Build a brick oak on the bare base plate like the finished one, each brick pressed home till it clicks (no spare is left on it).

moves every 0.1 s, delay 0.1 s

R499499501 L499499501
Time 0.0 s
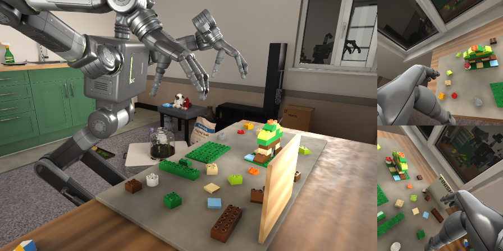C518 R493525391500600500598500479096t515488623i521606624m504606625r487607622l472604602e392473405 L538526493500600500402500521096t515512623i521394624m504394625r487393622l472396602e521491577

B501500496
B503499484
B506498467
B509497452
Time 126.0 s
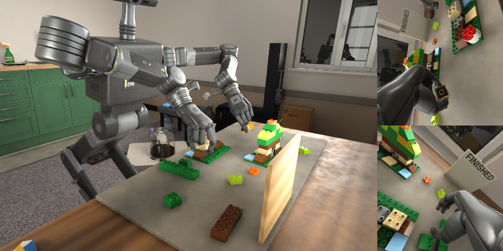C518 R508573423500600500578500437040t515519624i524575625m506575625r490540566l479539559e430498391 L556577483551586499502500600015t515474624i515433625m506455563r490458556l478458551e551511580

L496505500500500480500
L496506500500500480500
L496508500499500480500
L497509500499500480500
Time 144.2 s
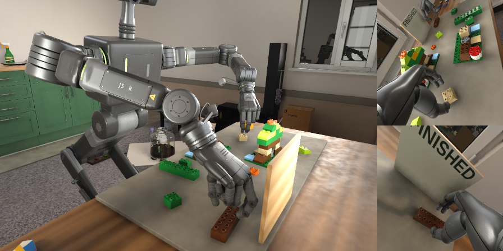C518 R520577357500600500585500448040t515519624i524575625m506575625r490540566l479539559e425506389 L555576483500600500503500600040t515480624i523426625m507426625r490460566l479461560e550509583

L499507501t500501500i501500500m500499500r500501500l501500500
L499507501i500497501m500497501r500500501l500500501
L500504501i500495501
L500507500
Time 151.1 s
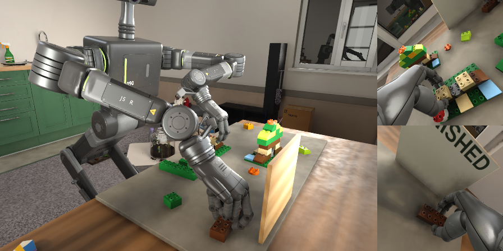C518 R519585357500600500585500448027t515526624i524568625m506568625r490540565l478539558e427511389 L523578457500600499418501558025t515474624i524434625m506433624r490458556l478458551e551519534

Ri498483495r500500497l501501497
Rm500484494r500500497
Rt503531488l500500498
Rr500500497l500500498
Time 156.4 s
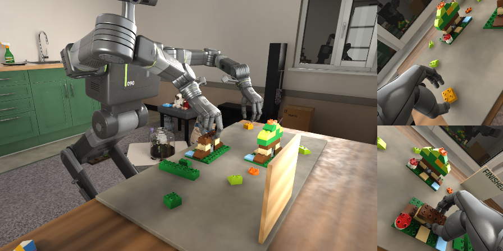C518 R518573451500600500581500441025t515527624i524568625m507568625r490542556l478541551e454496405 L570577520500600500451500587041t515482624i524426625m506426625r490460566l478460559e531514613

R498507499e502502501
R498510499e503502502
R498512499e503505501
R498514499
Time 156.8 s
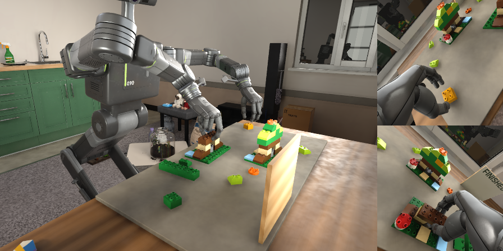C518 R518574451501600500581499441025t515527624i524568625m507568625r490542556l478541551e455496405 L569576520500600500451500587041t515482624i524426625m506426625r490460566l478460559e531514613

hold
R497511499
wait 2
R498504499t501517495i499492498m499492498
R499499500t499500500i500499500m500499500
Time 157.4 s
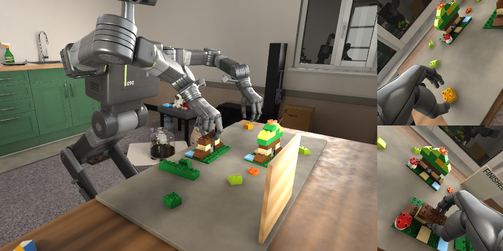C518 R518574451502600500581498441025t515527624i524567625m507567624r490542556l478541551e455496405 L569577520500600500451500587041t515482624i524426625m506426625r490460566l478460559e531514613

R499498500t500499500i500501500m500501500
R498496500t500499500i500502500m500502500
R498491500500501500500t500499500i500502500m500502500
R497485498500503500500t500498500i500503500m500502500
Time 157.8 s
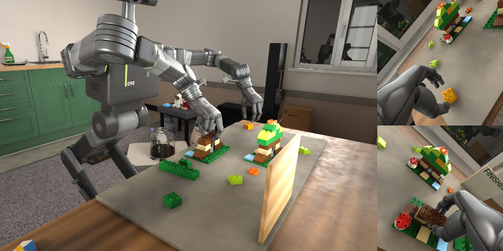C518 R518573451500600500580500441030t515524624i524570625m506570625r490542556l478541551e454495405 L570577519500600500451500587041t515482624i524426625m506426625r490460566l478460559e531514613

R491481490501511501500t500493500i500506500m500506500r500500503l500500502
R484482480502519501500t500495500i500504500m500504500r500499504l500499503e490488497
R480485472503527502500r500497504l501498506e488489495
R478491469503532503500r500498505
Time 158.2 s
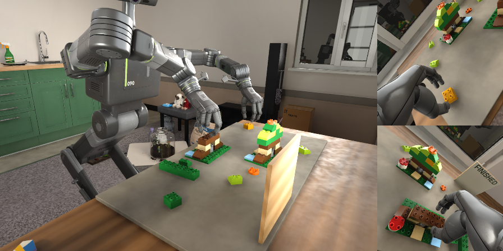C518 R514566446499600502568502427040t515519624i524574625m506574625r490542559l478541553e450491403 L570576520500600500451500587041t515482624i524426625m506426625r490460566l478460559e531514613

R478498468504534503500r500499505l500500503
R479502468504534502500r500500504l500500502
R479501467504534501500l500500502
R478498468504534501500r500500502l501499502e485501491
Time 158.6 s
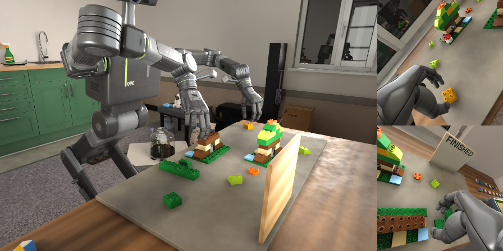C518 R505566433498600508527508404041t515519624i524574625m506574625r490540565l478540558e445493399 L570577520500600500451500587041t515482624i524426625m506426625r490460566l478460559e531514613

R477498467504534501500
R476500468504533500500
R477509469504533500500
R480516472504531499500
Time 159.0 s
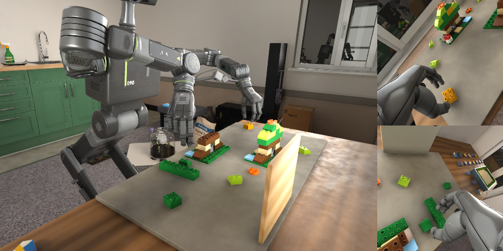C518 R496566420504599514480514403041t515519624i524574625m506574625r490540566l479539559e437495395 L570577520500600500451500587041t515482624i524426625m506426625r490460566l478460559e531514613

R486522480503525499500
R491523489502519499500e497512496
R495518496501512500500
R498511499501507500500
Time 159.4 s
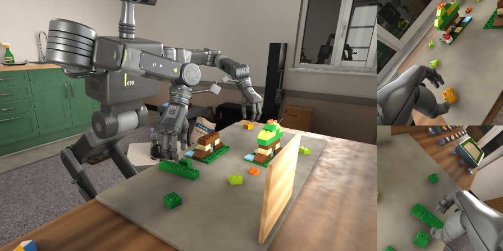C518 R492575414509598516450518415041t515519624i524574625m506574625r490540566l479539559e434500392 L570577519500600500451500587041t515482624i524426625m506426625r490460566l478460559e531514613

R499505500500504500500
hold
R499501500
R499500500
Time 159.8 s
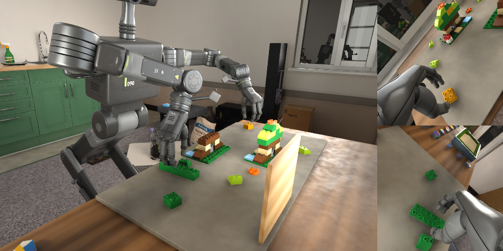C518 R492577413510598515446518418041t515519624i524574625m506574625r490540566l479539559e435501393 L570576520500600500451500587041t515482624i524426625m506426625r490460566l478460559e531514613

hold
hold
R498504501
R498509501501500499500
R498516501
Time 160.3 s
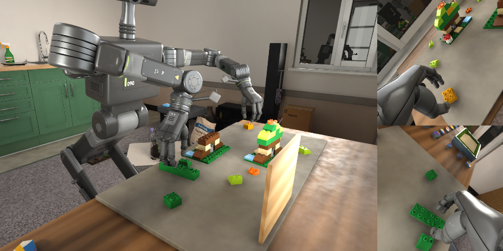C518 R492578414510598515446518418041t515519624i524574625m506574625r490540566l479539559e435502392 L570577520500600500451500587041t515482624i524426625m506426625r490460566l478460559e531514613

R499517500
R499515500
R499508500
R499503500
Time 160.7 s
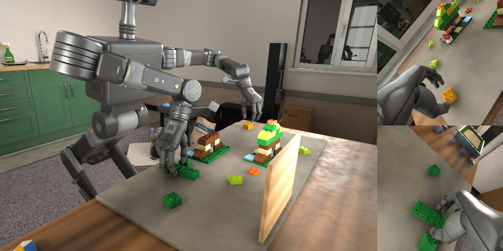C518 R492585414511598516446519418041t515519624i524574625m506574625r490540566l479539559e436506392 L570577519500600500451500587041t515482624i524426625m506426625r490460566l478460559e531514613

hold
hold
R499500500t500505500i500496500m500496500
hold
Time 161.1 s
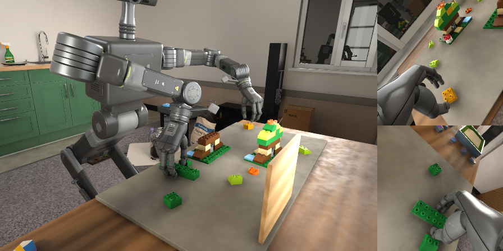C518 R491585414511598516446519418039t515519624i524574625m506574625r490540566l479539559e436506392 L570577520500600500451500587041t515482624i524426625m506426625r490460566l478460559e531514613

Ri500495500m500496500
Rt500504500i500495500m500496500
Rt500504500i500496500m500496500
Rt500499500i500495500m500496500
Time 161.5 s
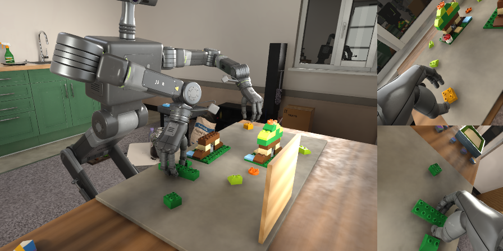C518 R491585414511598516446519418030t515524624i524569625m506569625r490540566l479539559e436506392 L570577520500600500451500587041t515482624i524426625m506426625r490460566l478460559e531514613

Rt501511498i499495499m500496499r500500499l500500499
Rt502524493i498490497m499491496r500500497l500500498
Rt504535487i498486495m499487494l501500497
Rr500500497
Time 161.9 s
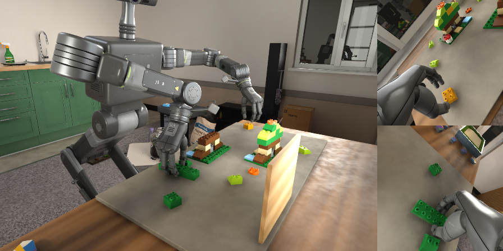C518 R492585414511598516446519418026t515526624i524568625m506568625r490540564l479539558e436506392 L570577520500600500451500587041t515482624i524426625m506426625r490460566l478460559e531514613

Ri498483495m500484494r500500497l501501497
Rr500500497
Rr500500497l500500498
Rr500500497l500500498
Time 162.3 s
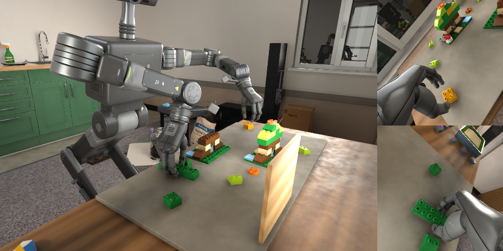C518 R491585414511598516446519418026t515527624i524568625m507568625r490540560l479540555e436506392 L570577520500600500451500587041t515482624i524426625m506426625r490460566l478460559e531514613

hold
hold
R499498499t503531488r500501498l500501498
R499495499
R499489500500499500500
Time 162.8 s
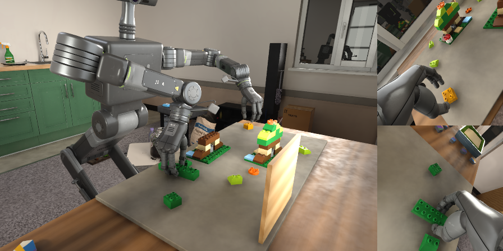C518 R491585414511598516446519418026t515527624i524568625m507568625r490540558l479540552e436506392 L570577520500600500451500587041t515482624i524426625m506426625r490460566l478460559e531514613

R500482502500496500500r500501499l500501499
R505475509500487500500e502484503
R511470516500478500500e506480506
R516470523500471500500r499502499e511480509
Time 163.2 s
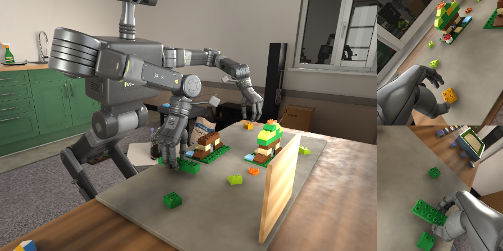C518 R493577416509598517456519412026t515527624i524568625m507568625r490541556l478541551e436500393 L570577519500600500451500587041t515482624i524426625m506426625r490460566l478460559e531514613

R518472526500468500500
R518477526500467500500
R518480525500467499500
R518483527500466499500
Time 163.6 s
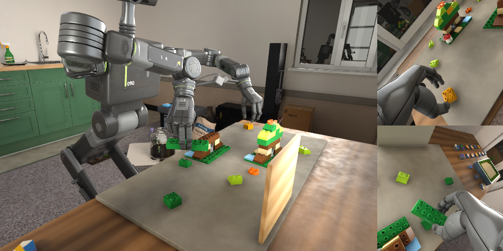C518 R500567426500598519498519402025t515527624i524567625m507568625r490543556l478542551e440494396 L570577520500600500451500587041t515482624i524426625m506426625r490460566l478460559e531514613

R520484530500466500500e513490510
R521485533500466500500e514489511
R523487534500466500500
R523493534500467499500
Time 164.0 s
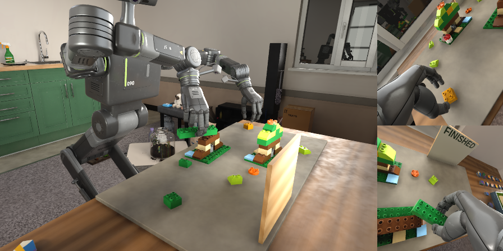C518 R509561439491598517543519412025t515527624i524567625m507568625r490543556l478542551e446491401 L570577520500600500451500587041t515482624i524426625m506426625r490460566l478460559e531514613

R522500533500470499500
R516509525500476500500
R510514516501482500500
R504514507501489499500
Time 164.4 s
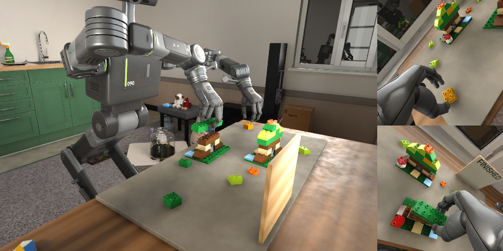C518 R517562450485598512573519435025t515527624i524567625m507568625r490543556l478542551e452494404 L570577520500600500451500587041t515482624i524426625m506426625r490460566l478460559e531514613

R500509502501493499500
R499505500e500500500
R499502500500499500500
hold
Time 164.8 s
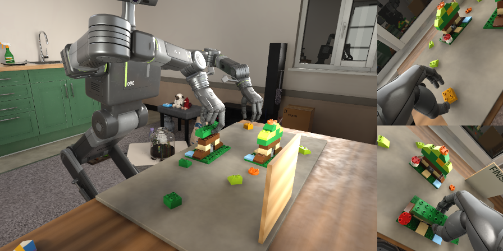C518 R518566451485598512579519442025t515527624i524567625m507568625r490543556l478542551e452495404 L570576519500600500451500587041t515482624i524426625m506426625r490460566l478460559e531514613

R499500500
hold
hold
hold
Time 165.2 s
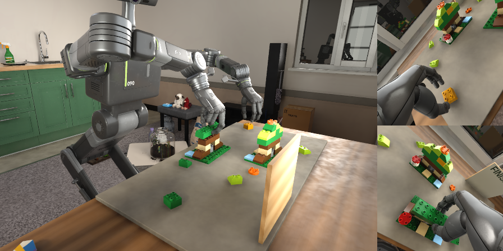C518 R518567451485598511579519442025t515527624i524567625m507568625r490543556l478542551e452495404 L570577520500600500451500587041t515482624i524426625m506426625r490460566l478460559e531514613

R498499500498500496500 L498503500
R497499500495500493500 L498509500
R497500499494500491500 L498514500
R497500499495500492500 L498516500
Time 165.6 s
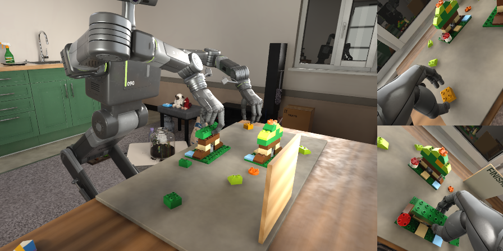C518 R518567451492600506580510441025t515527624i524567625m507568625r490543556l478542551e452495404 L569580520500600500451500587041t515482624i524426625m506426625r490460566l478460559e532514613

R498501499496500495500 L499514500
R498502499 L499508499t500497500i500502500m500502500
R499503500 L499503499t500495500i500504500m500504500
R499503500
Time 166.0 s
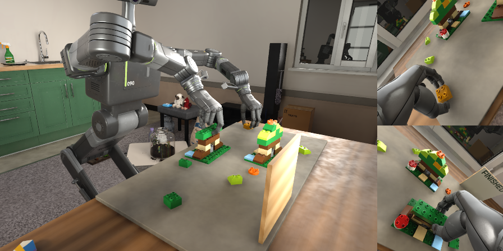C518 R517568451496600503581504441025t515527624i524567625m507568625r490543556l478542551e452495404 L569584519500600500451500587037t515479624i524427625m506428625r490460566l478460559e532515612

R499503500 Lt500496500i500504500m500504500
R499504499 L499499500t500496500i500504500m500504500
R498506499 Li500504500
R498507499 Lt500501500i500504500m500501500
